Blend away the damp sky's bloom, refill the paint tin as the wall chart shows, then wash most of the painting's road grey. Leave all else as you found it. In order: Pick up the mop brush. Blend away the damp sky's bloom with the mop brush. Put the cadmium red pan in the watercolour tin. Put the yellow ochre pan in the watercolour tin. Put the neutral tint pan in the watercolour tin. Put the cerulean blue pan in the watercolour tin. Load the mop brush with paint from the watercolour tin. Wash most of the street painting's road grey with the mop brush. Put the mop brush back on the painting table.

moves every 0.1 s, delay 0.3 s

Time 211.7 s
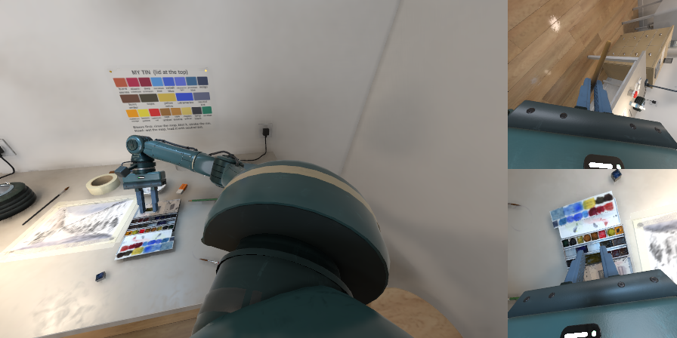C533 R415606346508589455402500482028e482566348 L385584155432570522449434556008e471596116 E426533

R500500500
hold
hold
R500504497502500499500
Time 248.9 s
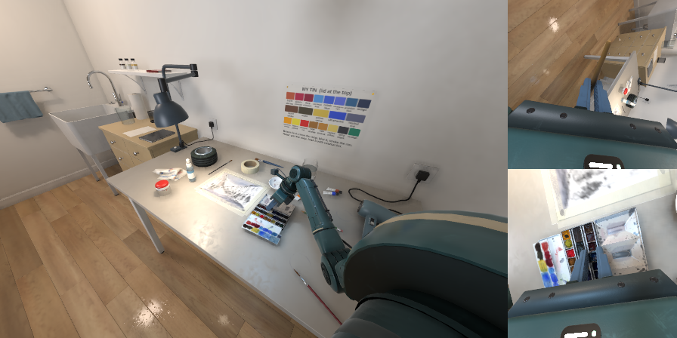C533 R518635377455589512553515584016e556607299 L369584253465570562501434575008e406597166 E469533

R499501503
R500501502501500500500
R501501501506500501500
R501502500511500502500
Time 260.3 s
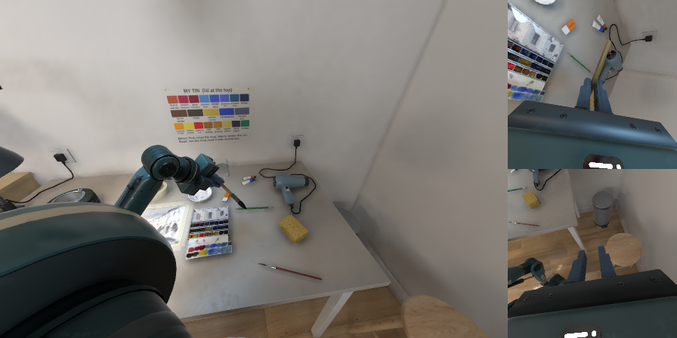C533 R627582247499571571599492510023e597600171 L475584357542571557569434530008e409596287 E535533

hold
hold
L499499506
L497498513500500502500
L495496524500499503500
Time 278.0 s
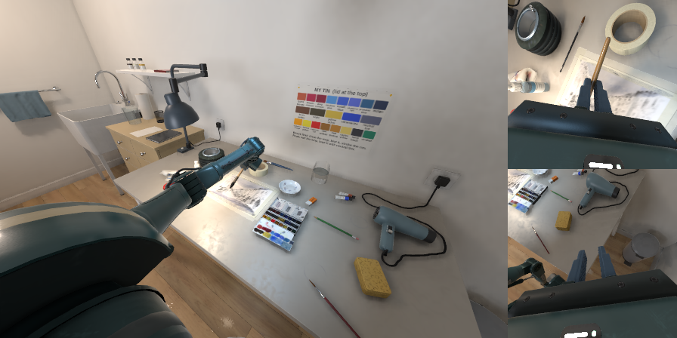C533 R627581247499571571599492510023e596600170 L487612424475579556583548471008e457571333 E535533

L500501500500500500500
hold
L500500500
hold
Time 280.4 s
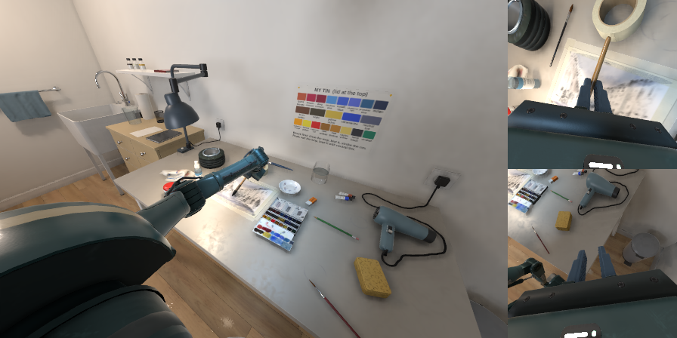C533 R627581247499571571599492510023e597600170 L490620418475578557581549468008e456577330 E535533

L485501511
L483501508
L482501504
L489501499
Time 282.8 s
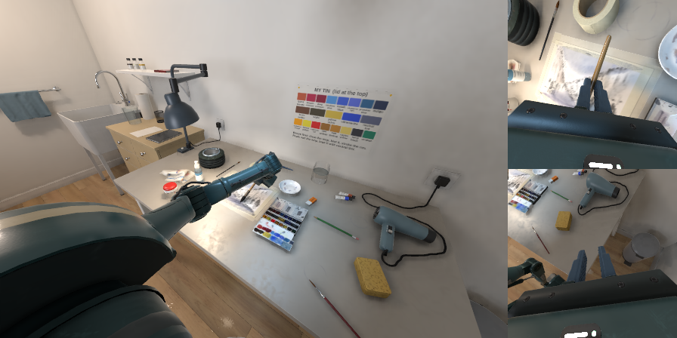C533 R627581247499571571599492510023e597599170 L503622408474578557580550468008e460580328 E535533

L515502487
L514501487
L512501488e505501499
L505502495e500499500
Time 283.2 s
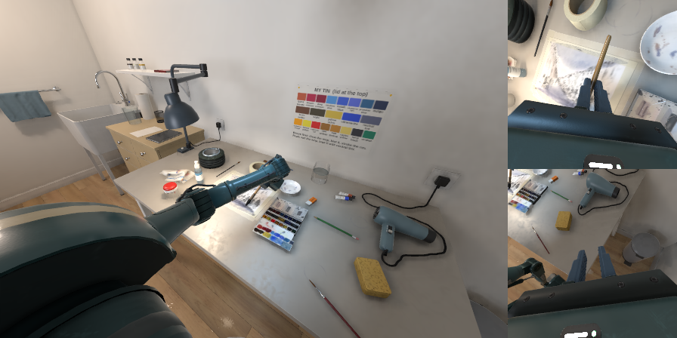C533 R627581247499571571599492510023e597599170 L510622402474578557580550468008e463582327 E535533

L497502502
L489501508
L484501511
L484501512
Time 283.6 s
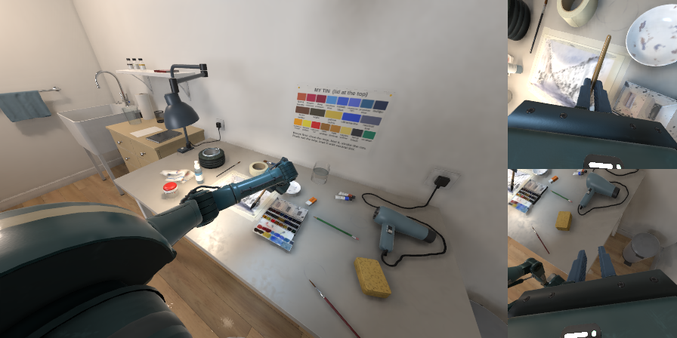C533 R627581247499571571599492510023e596600170 L514622398474578557580550468008e465582327 E535533

L484501512
L484501512
L484501512
L484500512
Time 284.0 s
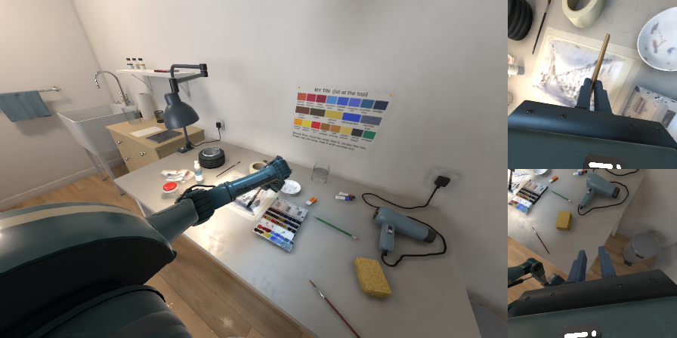C533 R627581247499571571599492510023e596600170 L509623401475578557581549468008e462582327 E535533

L484500512
L484500512
L485501512
L485501512
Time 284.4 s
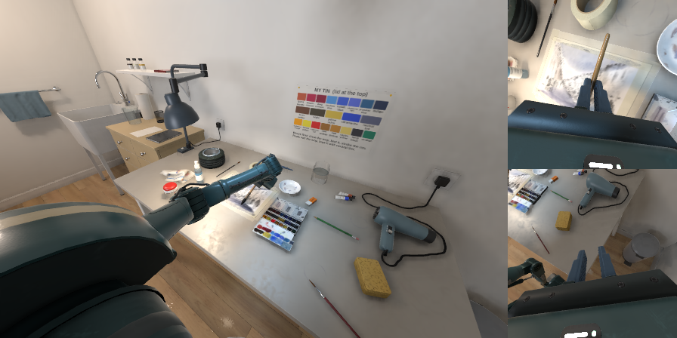C533 R627581247499571571599492510023e596600170 L502623406475578557581549468008e458581328 E535533

L484501511
L484500511
L485501511
L484501512
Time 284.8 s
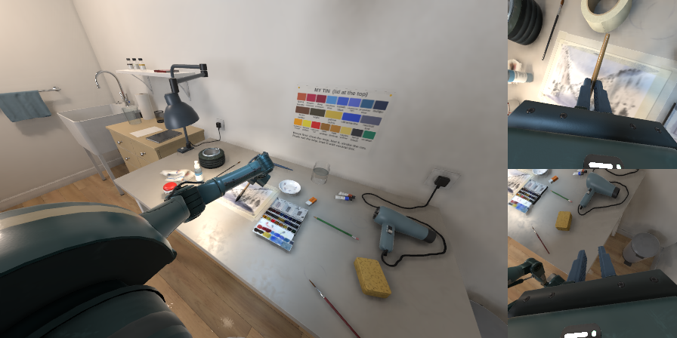C533 R627581247499571571599492510023e596600170 L495623412475578557581549468008e455580329 E535533

L484501512
L484500512
L485500511
L485501511
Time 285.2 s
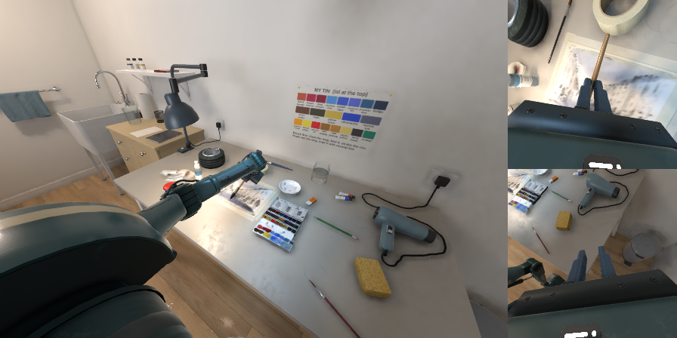C533 R627581247499571571599492510023e596600170 L488623416475578557581549468008e453579329 E535533

L484501512
L484501512
L484501511
L485501511
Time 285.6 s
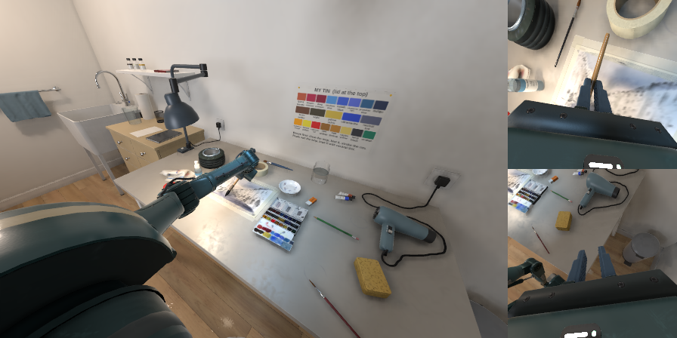C533 R627581247499571571599492510023e596600170 L481624421475578557581549468008e451577330 E535533

L485501512
L485501511
L485500511
L488495509
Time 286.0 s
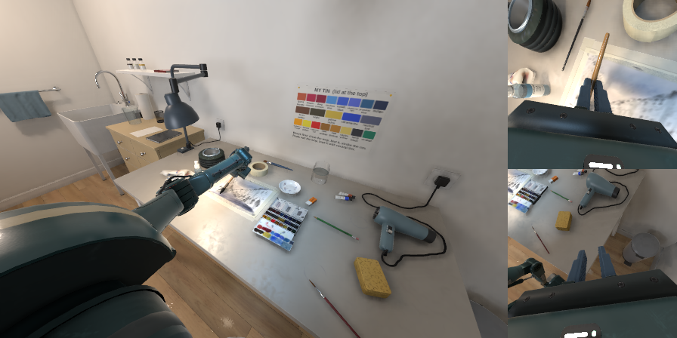C533 R627581247499571571599492510023e596600170 L474624426475578557581549468008e451575331 E535533

L492490506
L495486503
L498486502
L499491501
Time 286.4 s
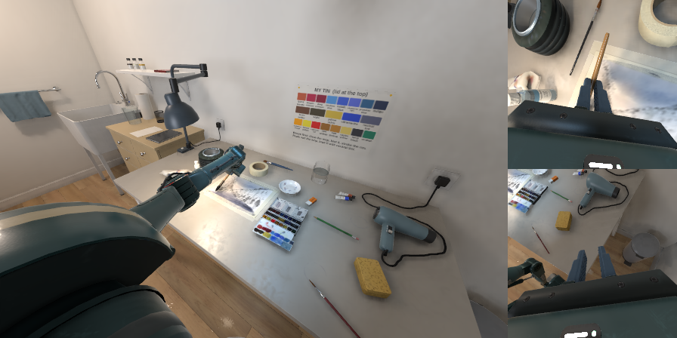C533 R627581247499571571599492510023e596600170 L468623431475578557581549468008e452573331 E535533

hold
hold
hold
hold
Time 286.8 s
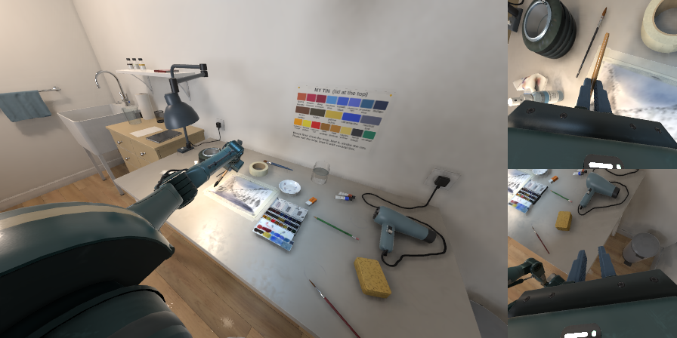C533 R627581247499571571599492510023e596600170 L467618432475578557581549468008e450571332 E535533

hold
hold
hold
hold
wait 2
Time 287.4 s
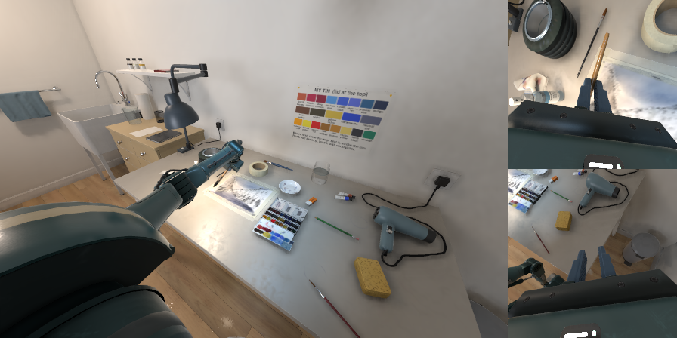C533 R627581247499571571599492510023e596600170 L466618432475578557581549468008e450571332 E535533

L500499500500498499500
L499499500500495498500
L497497500500491497500
L496496499500488495500
L496496496500485494500
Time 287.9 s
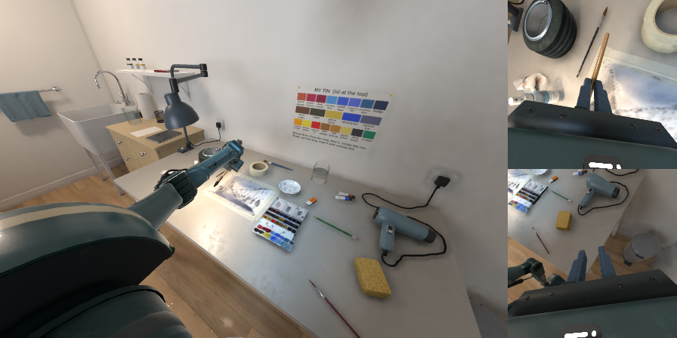C533 R627581247499571571599492510023e596600170 L466618432475578557582549469008e451571332 E535533

L497496492500484493500
L500496486500483493500e495499500
L503496480499483493500
L506497475499483493500
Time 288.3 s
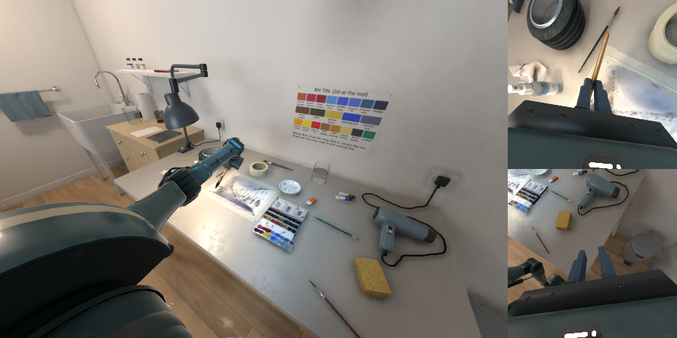C533 R627581247499571571599492510023e596600170 L465617431471580552589543484008e453570333 E535533

L507498472500482493500
L508498471500483493500
L508498470499483493500
L508499468499482493500
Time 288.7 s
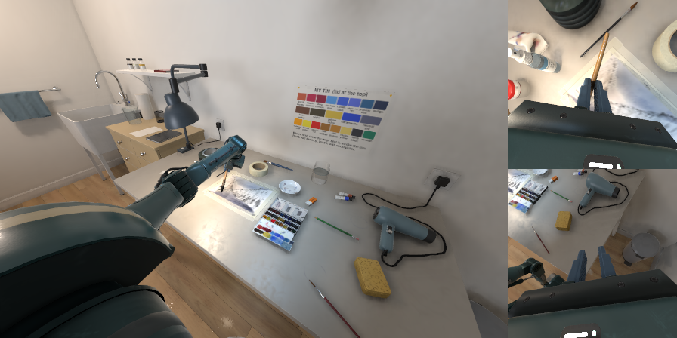C533 R627582247499571571599492510023e596600170 L466615423468584544594533508008e450571332 E535533

L508500467499483493500
L506500468499483493500
L503501471499482493500
L499502475500482493500
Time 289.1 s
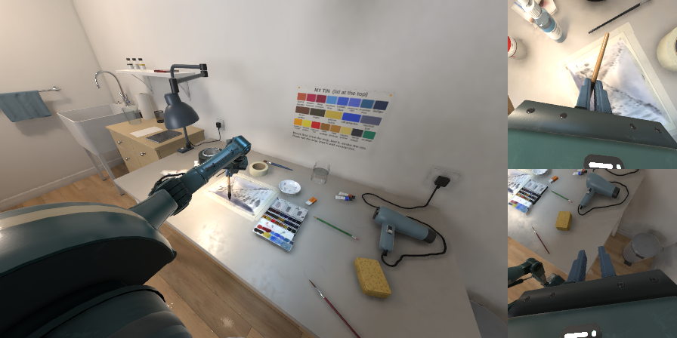C533 R627582247499571571599492510023e596600170 L470614410466587536592522532008e446576330 E535533

L496503479500483493500
L491503483499483493500
L488504486499483492500
L486505489500483493500e487505493
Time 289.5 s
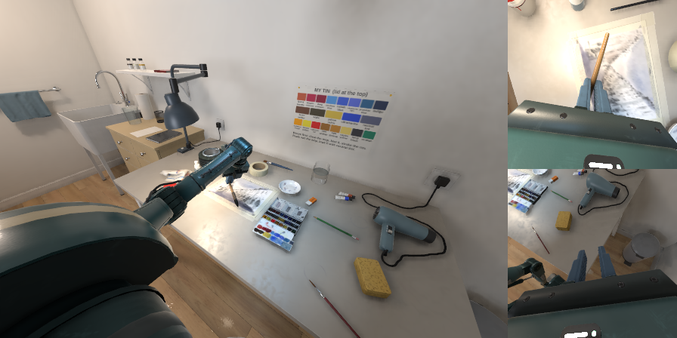C533 R627582247499571571599492510023e596600170 L472615397468591527582513555008e443581326 E535533

L484505491500483493500e487503494
L483505492499483493500
L482506493499483493500
L482507494500483493500
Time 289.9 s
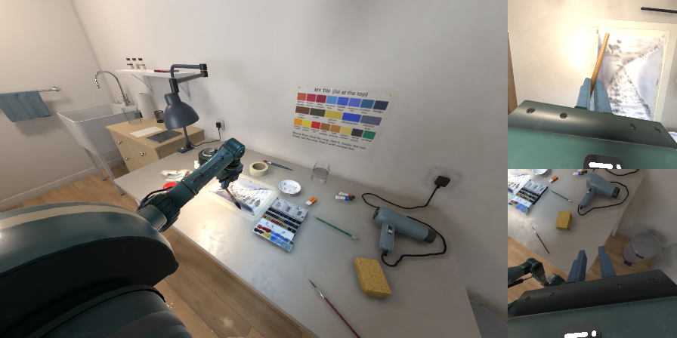C533 R627581247499571571599492510023e596600170 L467616391472594520567505574008e438584323 E535533

L483507493500483493500
L485506492500483493500
L485507492500483493500
L487507492499483493500
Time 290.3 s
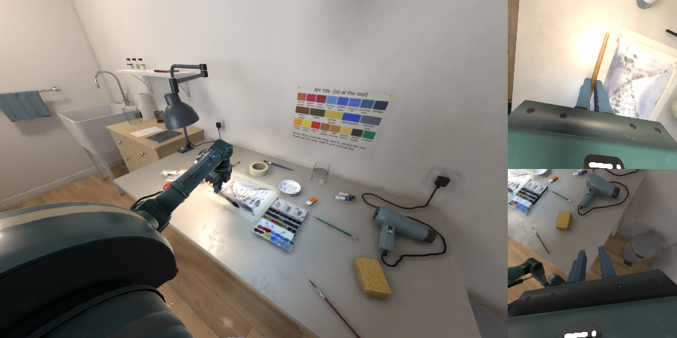C533 R627582247499571571599492510023e596600170 L459619388479597513546498589008e433586320 E535533

L488508491499483494500
L489508491500483494500
L490507491500483493500
L492507490500483493500
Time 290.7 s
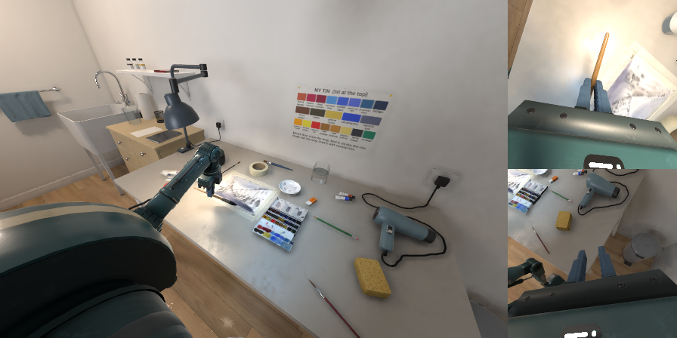C533 R627582247499571571599492510023e596600170 L453621384487599508521495598008e429589315 E535533

L494508490500483493500e493509487
L495508491500483493500e488504488
L495507491499483493500e489503488
L497507490499483493500e495507487
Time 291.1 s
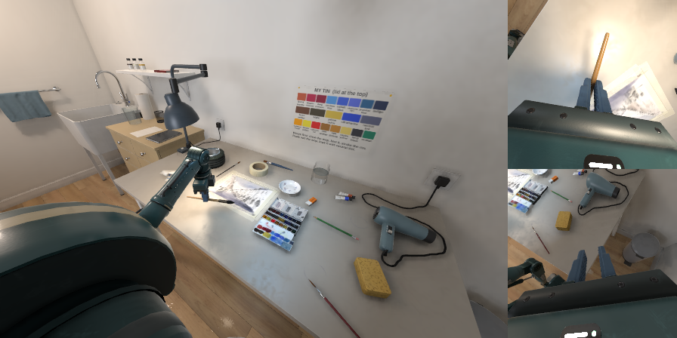C533 R627582247499571571599492510023e596600170 L449625380495600506495494600008e427593310 E535533

L499507491500483493500
L500507492500484494500
L500506493500486495500
L501504495500490496500
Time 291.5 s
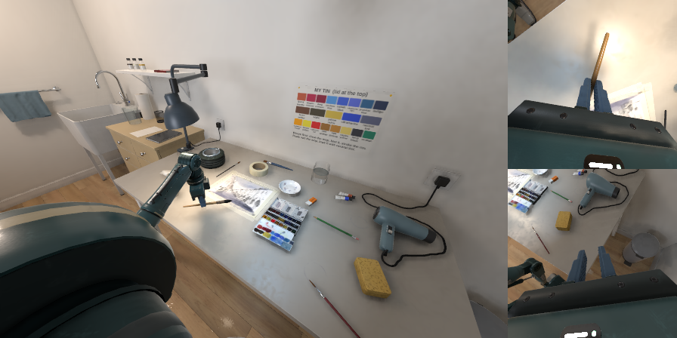C533 R627581247499571571599492510023e596600170 L448628376505600506469496595008e423596304 E535533

L501502497500494497500
L500501499500497499500
L500501500
hold
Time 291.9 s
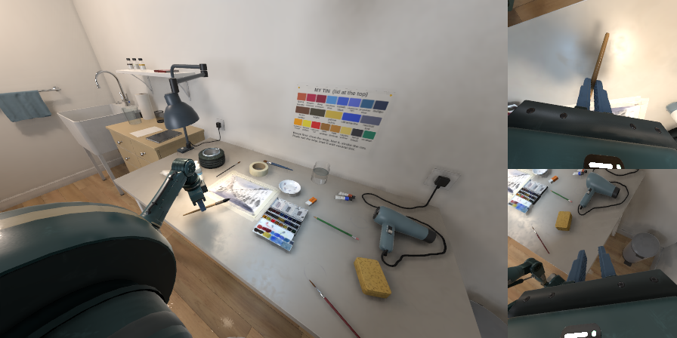C533 R627582247499571571599492510023e596600170 L448630373512599508450499587008e424600299 E535533

hold
L500505500499500501500
L500510499497500503500
L500515499496500506500
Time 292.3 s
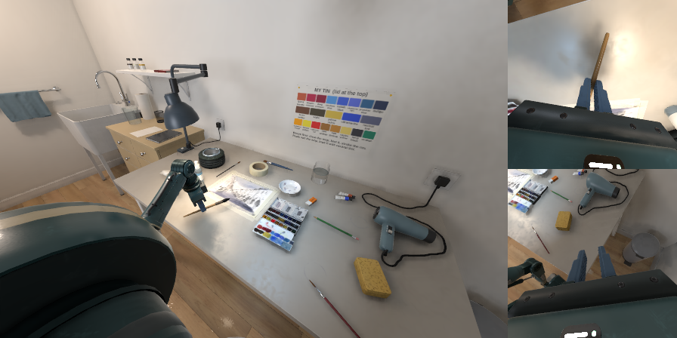C533 R627582247499571571599492510023e596600170 L448631373513599508447500585008e424601299 E535533

L500515500496500508500
L500512500496501507500
L500507500497501505500
L500504500498500503500
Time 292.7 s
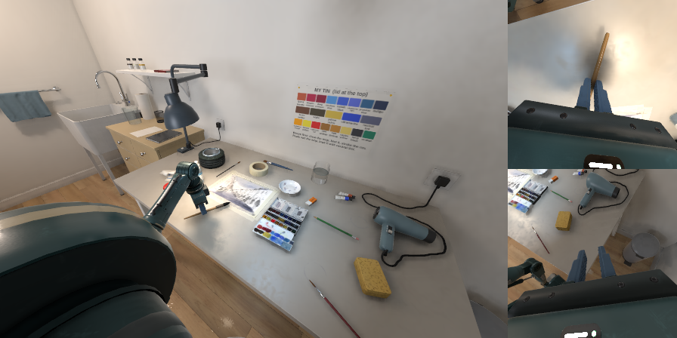C533 R627582247499571571599492510023e596600170 L448636373506600504447500585008e425601300 E535533

hold
hold
L500502499499500500532
hold
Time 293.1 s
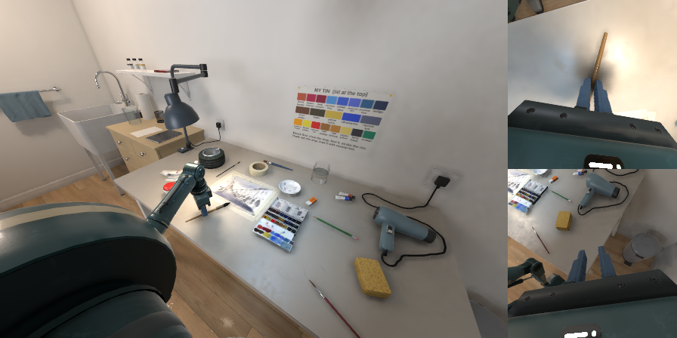C533 R627582247499571571599492510023e596600170 L448638373500600501448500585008e427600302 E535533

hold
hold
hold
hold
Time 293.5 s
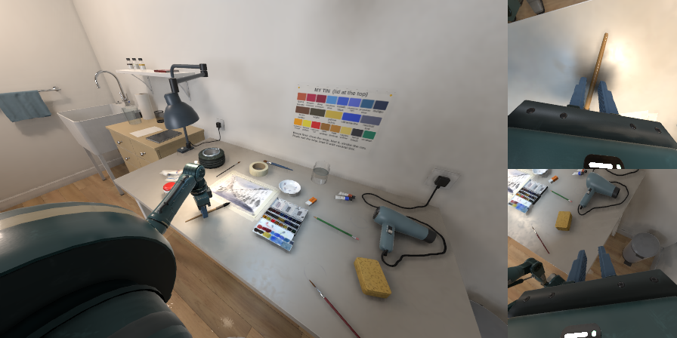C533 R627582247499571571599492510023e596600170 L448638373500600500448501585027e427600302 E535533

L500497500
L500491500
L500483499501500499500
L500474495502500497500
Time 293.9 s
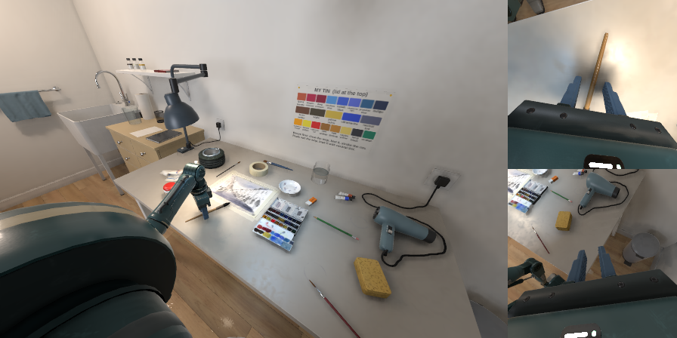C533 R627582247499571571599492510023e596600170 L448638373500600500448501585040e427600302 E535533

L501469488504499493500e485498490
L501467482507499489500e474497481
L500467477508499487500e468496475
L501465474509500486500e466493471
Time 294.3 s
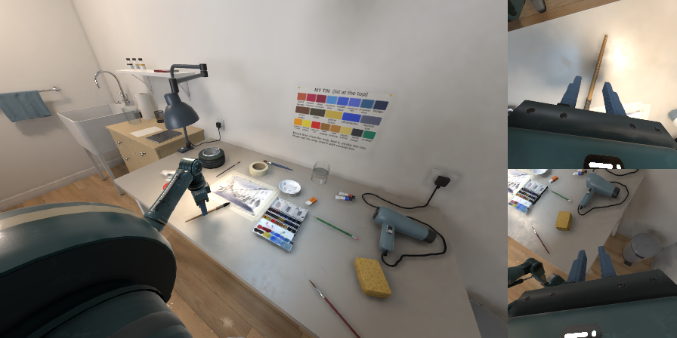C533 R627582247499571571599492510023e596600170 L448629371504600502448500585040e426599302 E535533

L502465475509500486500e469491471
L502468477508500487500e475492473
L501475482506500490500e484495479
L501483488503500493500e494500486
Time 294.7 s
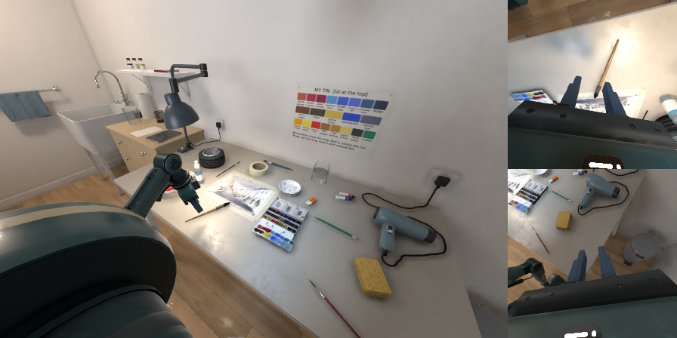C533 R627581247499571571599492510023e596600170 L449614361523596515448499585040e413598292 E535533

L501492494501500496500e499502493
hold
L500500500
L500500500500500500500
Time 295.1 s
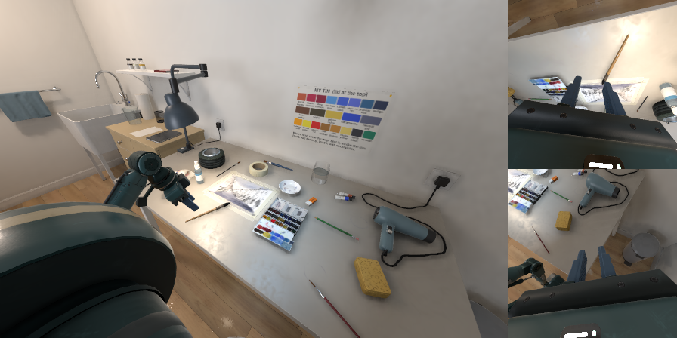C533 R627582247499571571599492510023e596600170 L450605354535591522448500585040e406596283 E535533

hold
L500500500
hold
hold
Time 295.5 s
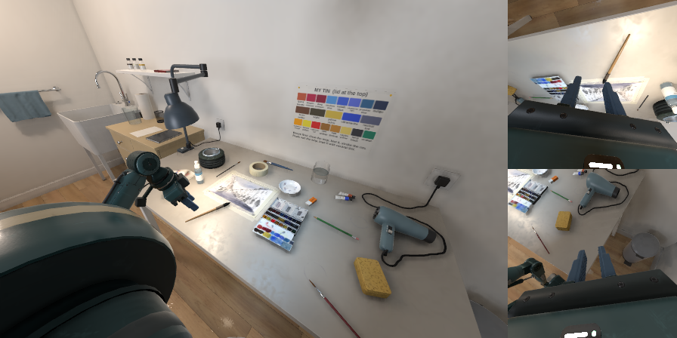C533 R627581247499571571599492510023e596600170 L450605353536591522448500585040e406596282 E535533

hold
hold
hold
hold
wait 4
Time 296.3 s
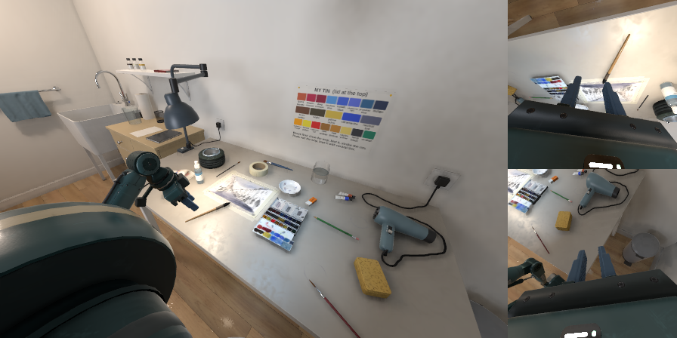C533 R627581247499571571599492510023e596600170 L450605353536591522448500585040e406596282 E535533

hold
hold
hold
hold
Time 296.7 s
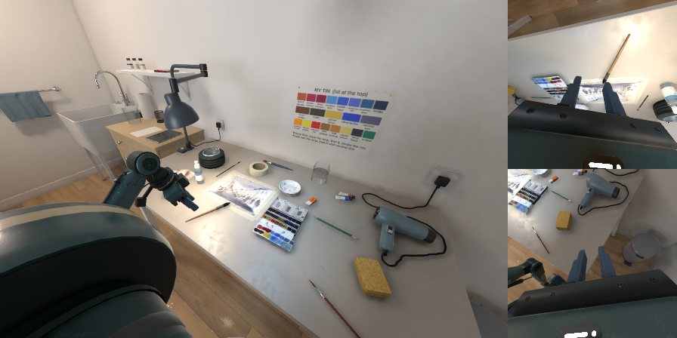C533 R627581247499571571599492510023e596600170 L450605353536591522448500585040e406596282 E535533

done
